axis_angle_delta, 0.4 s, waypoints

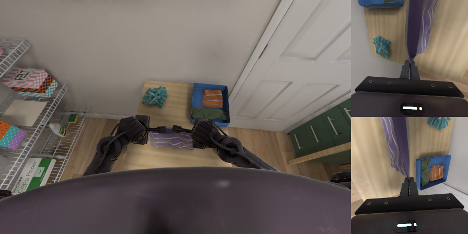R 359 -107 1015, 42 -6 -91, 90 -13 42, 2. L 390 115 998, 42 -6 -91, -90 12 -42, 4. Base. Camera 119 -3 1589, 49 -2 -87, -4 -100 0

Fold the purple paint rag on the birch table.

right position: 3.1 -0.4 -3.0; rotation: 0.08 1.00 0.00 1.6; gripper: 0.0
left position: 3.1 -0.4 -3.0; rotation: 0.06 1.00 0.03 1.6; gripper: 0.5
base: 0.0 0.0 0.0
